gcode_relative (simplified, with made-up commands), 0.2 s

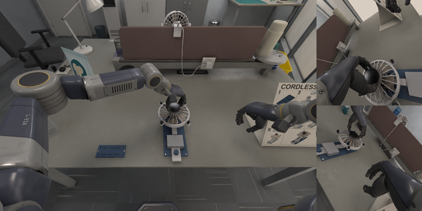R 409 -338 172, 0 0 -100, 91 42 0, 24, tips 15 27 125, 24 66 125, 7 66 125, -10 40 66, -21 39 59. L 545 -80 133, 0 0 -100, -52 86 0, 49, tips 15 -14 125, 24 -78 125, 6 -78 126, -10 -43 56, -22 -41 51. Base. Head 0 48. Camera 112 -1 618, 67 0 -74, 0 -100 0

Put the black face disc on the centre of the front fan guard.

T1 G91 G1 X0.0 Y0.0 Z0.0 A0.0 B0.0 C0.0 S24.1
T2 G91 G1 X2.4 Y-0.9 Z0.5 A0.1 B0.6 C0.0 S34.3
